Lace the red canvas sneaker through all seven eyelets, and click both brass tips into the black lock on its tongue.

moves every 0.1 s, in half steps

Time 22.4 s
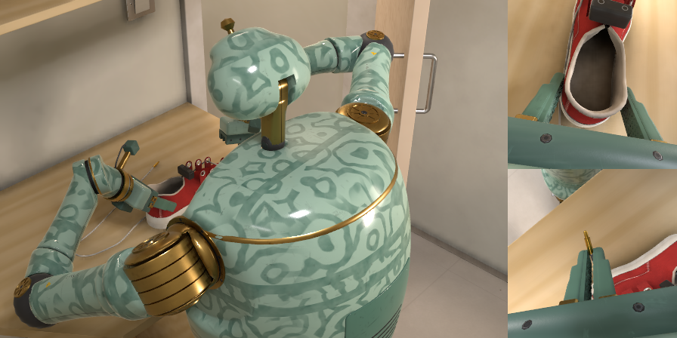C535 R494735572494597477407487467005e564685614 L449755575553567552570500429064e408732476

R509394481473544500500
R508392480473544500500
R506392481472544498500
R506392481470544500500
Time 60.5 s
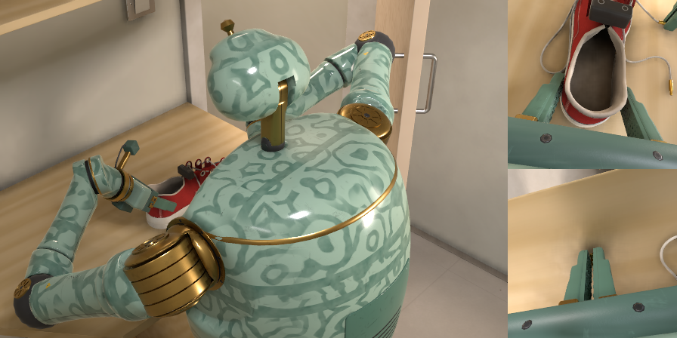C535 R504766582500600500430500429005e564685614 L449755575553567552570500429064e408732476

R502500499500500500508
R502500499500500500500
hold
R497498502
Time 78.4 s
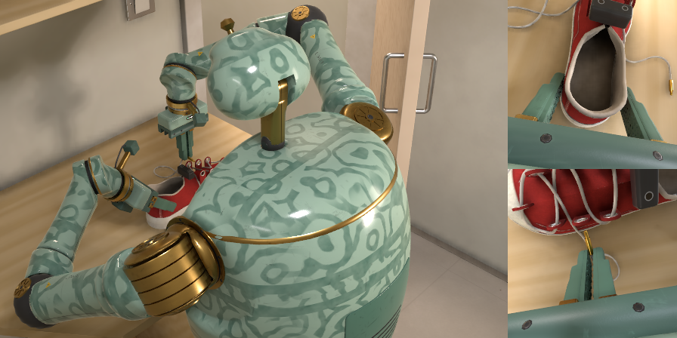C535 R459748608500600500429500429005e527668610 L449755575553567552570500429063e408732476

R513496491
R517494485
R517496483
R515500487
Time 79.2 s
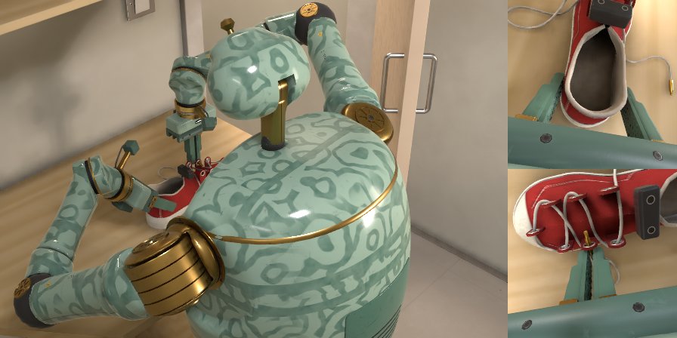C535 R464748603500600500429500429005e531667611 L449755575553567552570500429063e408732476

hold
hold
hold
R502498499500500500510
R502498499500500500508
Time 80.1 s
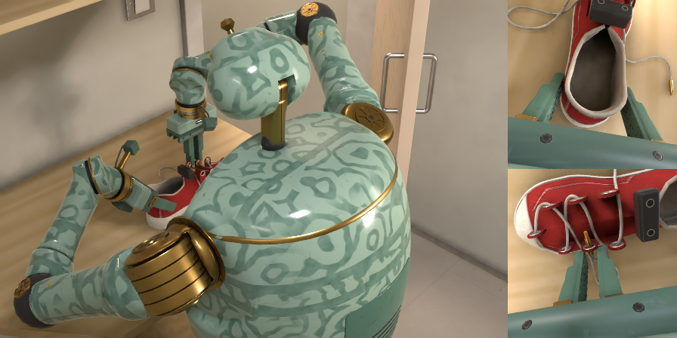C535 R464748603500600500429500429013e531667611 L449755575553567552570500429063e408732476

R505472494
R519478482
R526492474
R526506474
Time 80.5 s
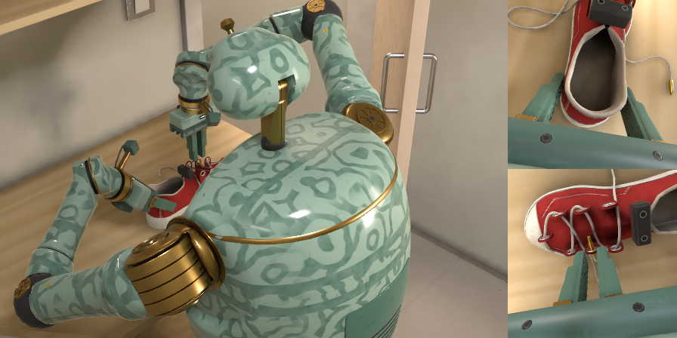C535 R467744600500600500429500429013e535664611 L449755575553567552570500429063e408732476

R517516483
R505524494
R498522501
hold
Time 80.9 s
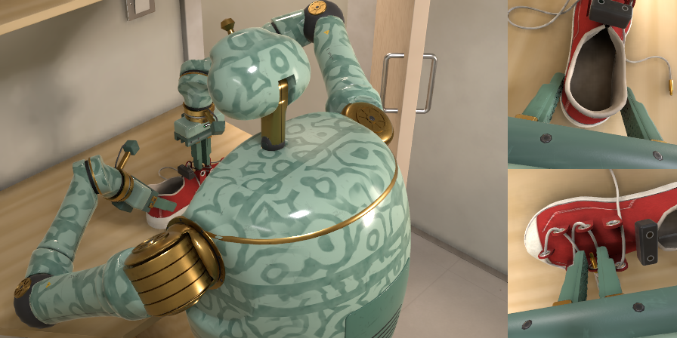C535 R469748598500600500429500429013e535666611 L449755575553567552570500429063e408732476

R500502500
hold
hold
R502498499500500500487
hold
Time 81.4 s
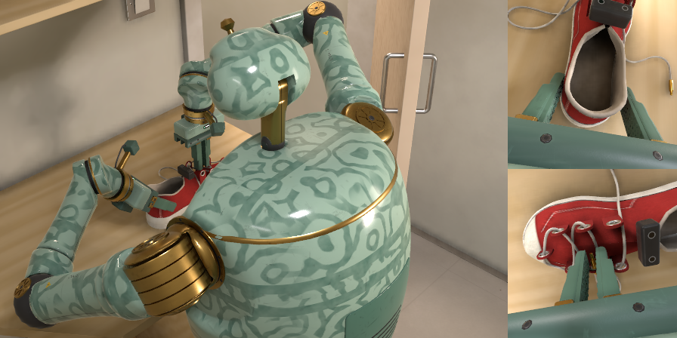C535 R469748598500600500429500429005e535666611 L449755575553567552570500429063e408732476

hold
hold
R505498494
R515498484
R520488480
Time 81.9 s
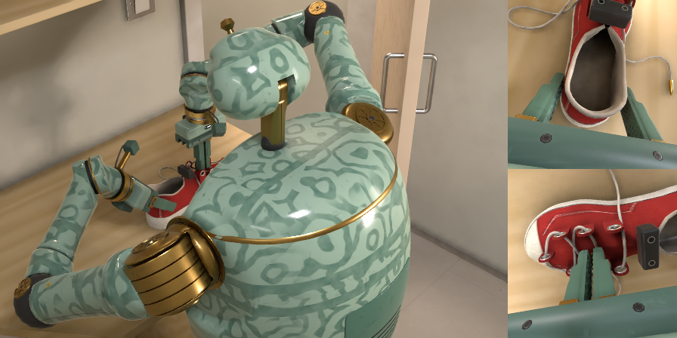C535 R470748597500600500429500429005e536666612 L449755575553567552570500429063e408732476

R517470483
R522466476e521478495
R538478460e529480496
R552504450e533494501
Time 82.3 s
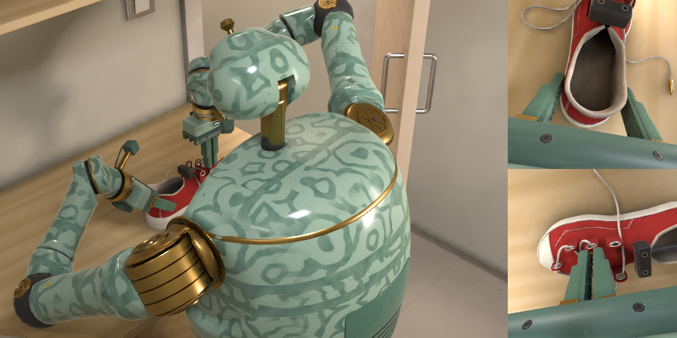C535 R474743593500600500429500430005e541662611 L449755575553567552570500429063e408732476

R558526448e531520509
R559546452e532540517
R559556455e523548515
R556560457e521552515
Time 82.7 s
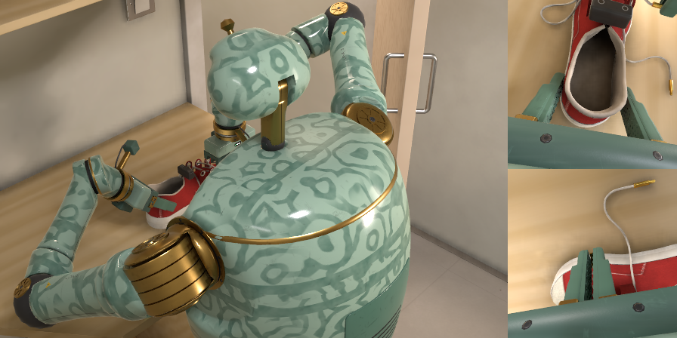C535 R487751581500600500429500429004e547669613 L449755575553567552570500429063e408732476

R549560462e511552512
R539556469
R527552476
R517540485e495532504
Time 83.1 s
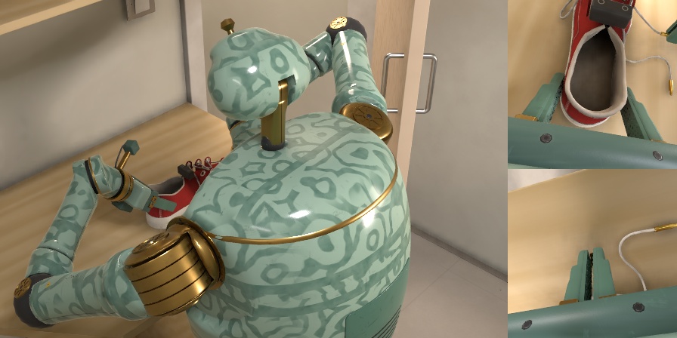C535 R495762575500600500429500429004e548678615 L449755575553567552570500429063e408732476

Re498520501
R502502499500500500510
R502498499500500500508
hold
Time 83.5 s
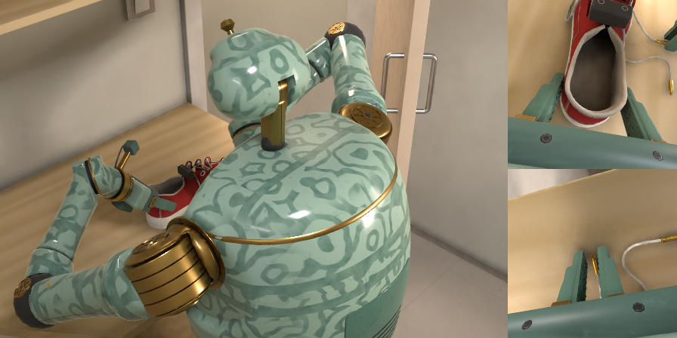C535 R496766574500600500429500429013e548680616 L449755575553567552570500429063e408732476

hold
R491500509
R476500525
R471500528
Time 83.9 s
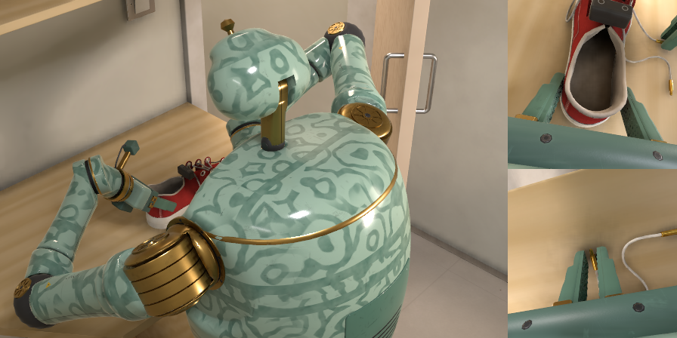C535 R495766575500600500429500429012e547680616 L449755575553567552570500429063e408732476

R481500518
R491502509
R497506502
R500506500
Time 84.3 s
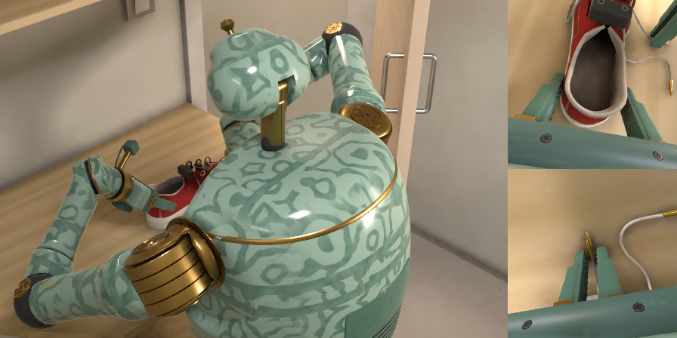C535 R492766579500600500429500429012e546680616 L449755575553567552570500429063e408732476

hold
hold
hold
hold
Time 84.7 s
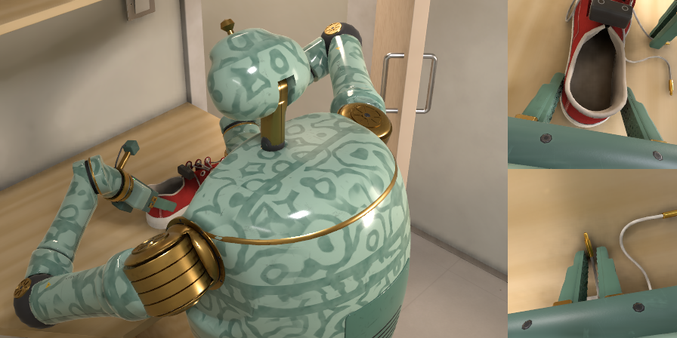C535 R491767579500600500429500429012e546680616 L449755575553567552570500429063e408732476

R500500500
R498498504
hold
R498498501500500500488
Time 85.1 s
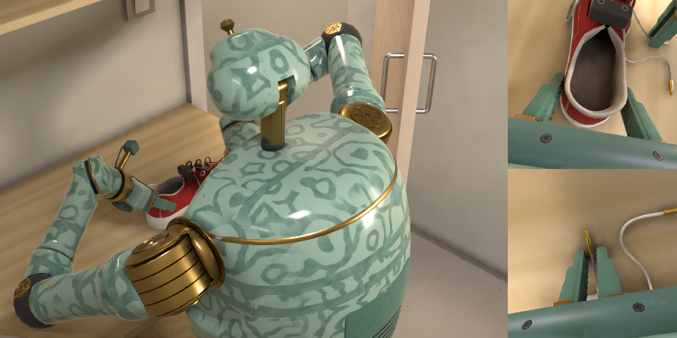C535 R491767579500600500429500429012e546680616 L449755575553567552570500429063e408732476

hold
hold
hold
R502494499
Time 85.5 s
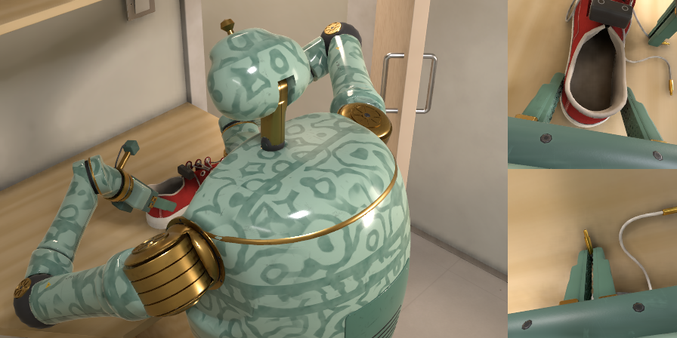C535 R491767579500600500429500429005e546680616 L449755575553567552570500429063e408732476

R505472494496508501500
R508444487491516501500
R505422484484530499500
R500410483477542499500
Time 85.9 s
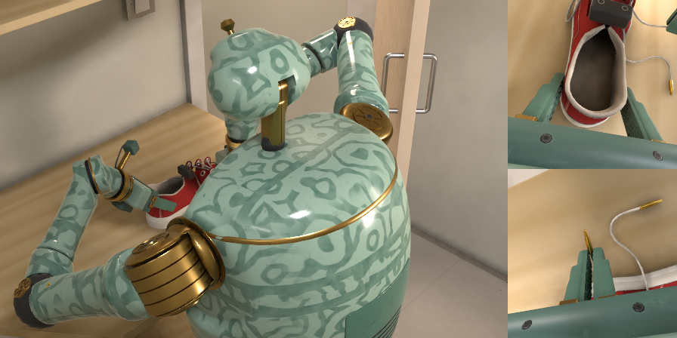C535 R492754577499600492419495442005e552677615 L449755575553567552570500429063e408732476

R499404481473548500500
R499402481473548500500
R497402482473548500500
R495402484472550498500
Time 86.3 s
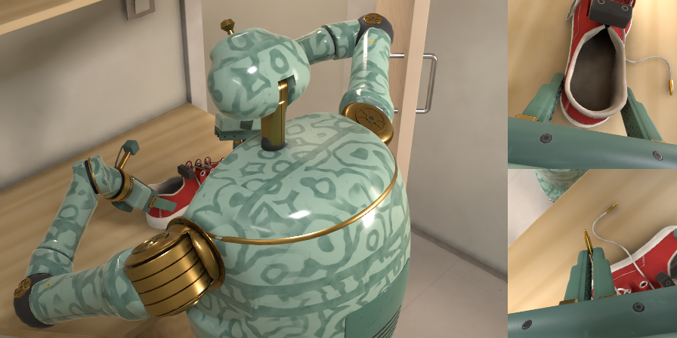C535 R491734574493597475404487475005e562675613 L449755575553567552570500429063e408732476

R497402485472550498500e539488489
R497400485473548500500e535484487
R495400484473548500500
R495400484472550498500
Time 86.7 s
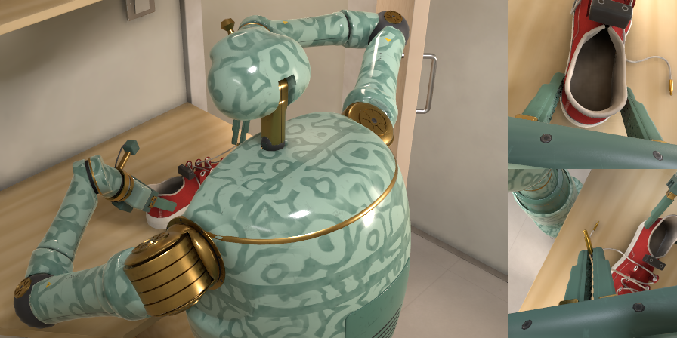C535 R491716571484592464401485508005e570672611 L449755575553567552570500429063e408732476

R495400486471550501500
R495400486471548501500
R495400486473548500500
R493400487472550498500
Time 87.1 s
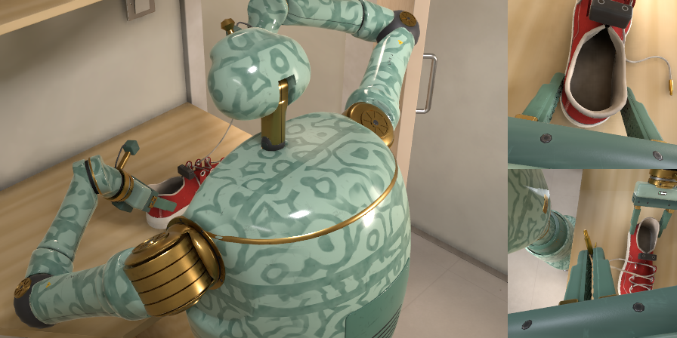C535 R489693568467583455413492548005e575671609 L449755575553567552570500429063e408732476

R493400487473550500500e521482488
R495412489474550499500
R492470499483550490500
R487538507492552479500
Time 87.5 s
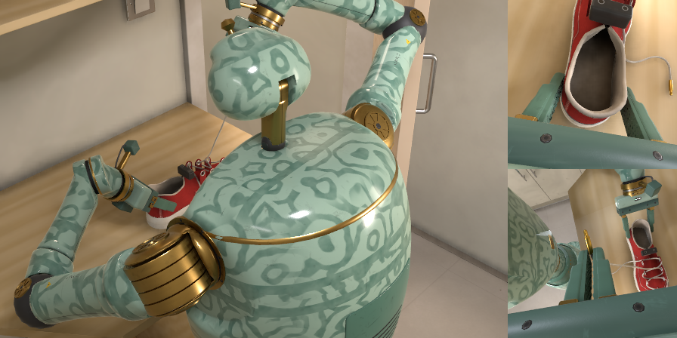C535 R488682567454579458436504577005e577668607 L449755575553567552570500429063e408732476

R487574512498552474500
R488580511500552473500
R490578510500552473500
R491578511500554473500
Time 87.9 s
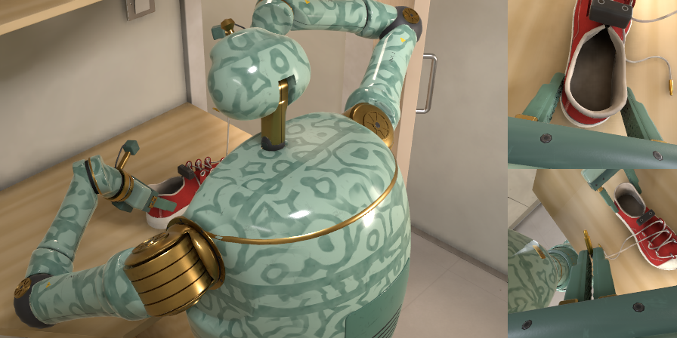C535 R485697569457586473466513593005e575668608 L449755575553567552570500429063e408732476

R491578511500552473500e469484505
R493578510500552473500e459480505
R493578510502552472500e451478508
R494578509500554470500e443480509
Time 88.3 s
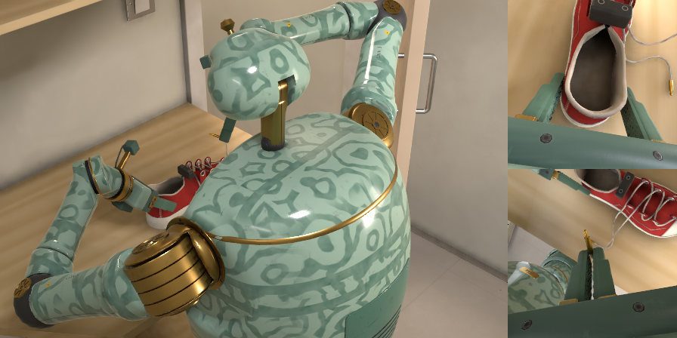C535 R484714572468594488506515599005e567665609 L449755575553567552570500429063e408732476

R494578509500554473500e437486509
R494576509500552473500
R496576508500552473500
R495576506500552473500
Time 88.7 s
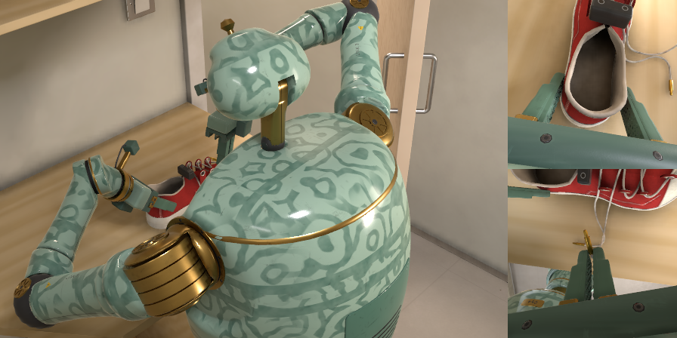C535 R482732574487599498549509586005e553663611 L449755575553567552570500429063e408732476

R491574509501550474500
R488568514501544477500
R481552521501528487500
R476534525501512494500
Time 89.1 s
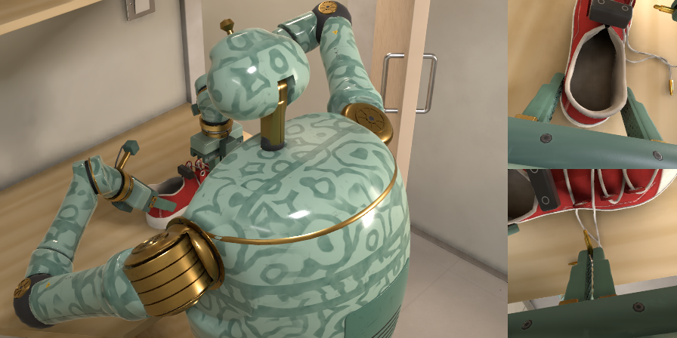C535 R479745577500600500571500571005e539667612 L449755575553567552570500429063e408732476

R484516519
R493504507
hold
hold
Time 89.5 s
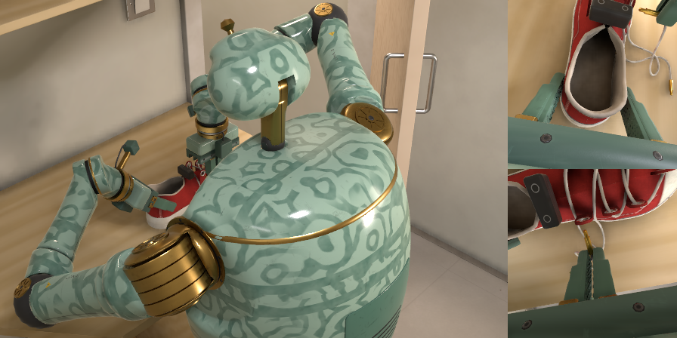C535 R477746579500600500571500570005e537668612 L449755575553567552570500429063e408732476

hold
hold
R496496505
R494494512
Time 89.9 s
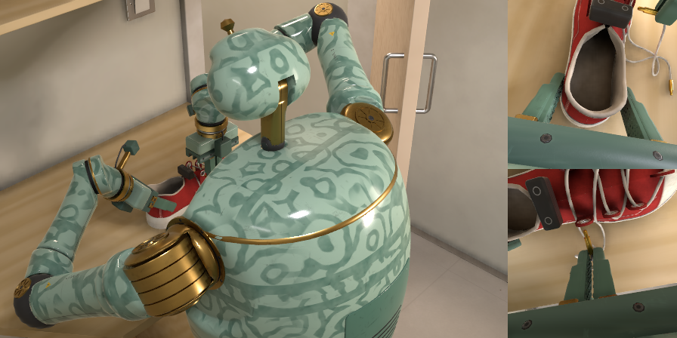C535 R476746580500600500571500570005e537668612 L449755575553567552570500429063e408732476

R489494515
R486498515e493494497
R487502512
R490504510
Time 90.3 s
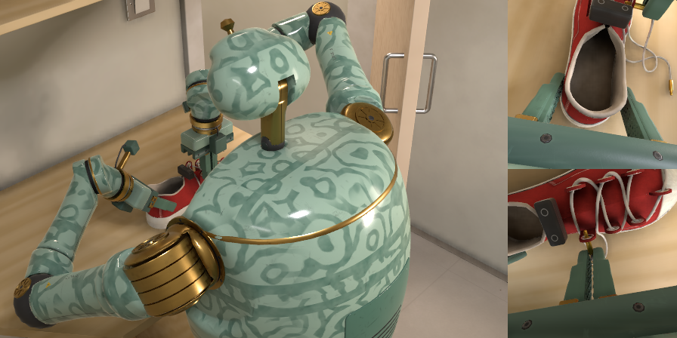C535 R474746583500600500571500570005e536667612 L449755575553567552570500429063e408732476

R491502509
R491498509500500503500
R495496506
hold
